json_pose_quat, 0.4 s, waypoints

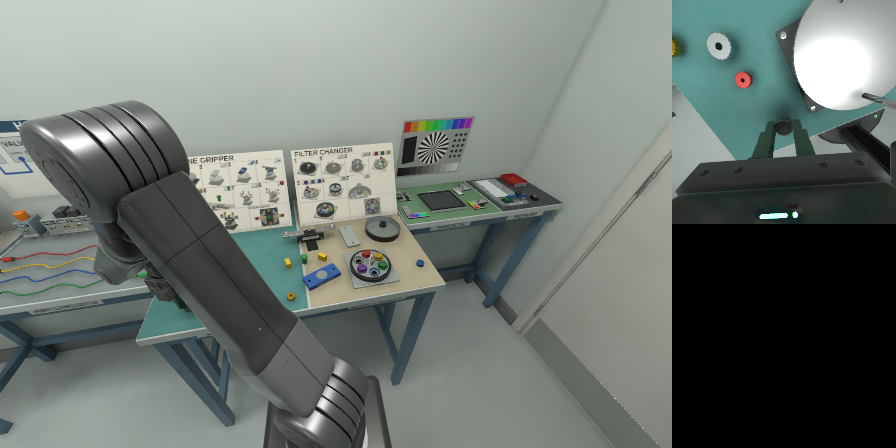R 365 373 39, 0 0 -100, -23 -97 0, 24. Base. Camera -83 -4 648, 79 -6 -62, -8 -100 0
{"arm": {"position": [0.365, 0.373, 0.039], "rotation": [0.000, -0.993, 0.115, -0.002], "gripper": 0.024}, "base": [0.000, 0.000, 0.000]}

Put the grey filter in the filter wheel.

{"arm": {"position": [0.371, 0.346, 0.121], "gripper": 0.000}}
